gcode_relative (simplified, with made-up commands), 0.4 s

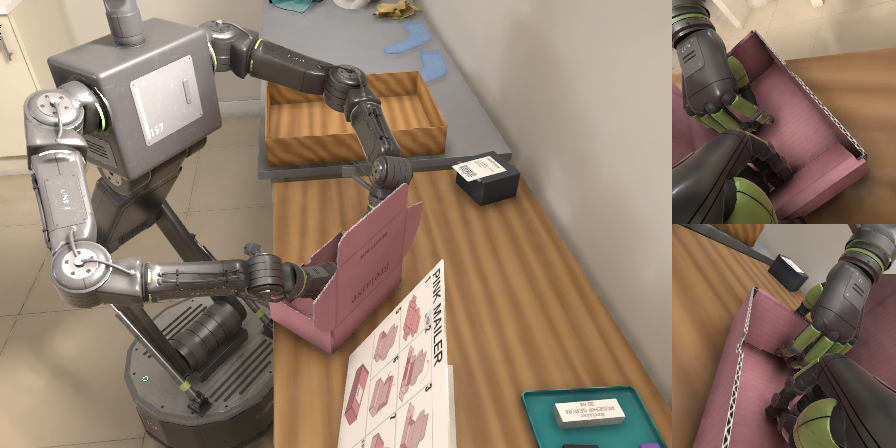R 524 -36 795, 8 21 -97, 35 91 22, 0, tips 14 52 118, 26 51 125, 3 45 121, -13 51 122, -28 53 109. L 539 82 813, 2 24 -97, 9 97 24, 37, tips 16 -19 124, 21 -70 125, 4 -72 125, -12 -69 122, -28 -70 109. Base. Camera 1003 -679 1639, -45 64 -62, 83 56 -3

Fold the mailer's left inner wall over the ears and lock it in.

T1 G91 G1 X0.0 Y0.4 Z0.0
T2 G91 G1 X0.0 Y0.0 Z0.0 A0.0 B0.0 C0.0 S0.0
T2 M100 (thumb) 3.9 -35.1 -14.8
T2 M100 (index) -0.9 19.0 -5.5
T2 M100 (middle) 0.0 9.9 -3.0
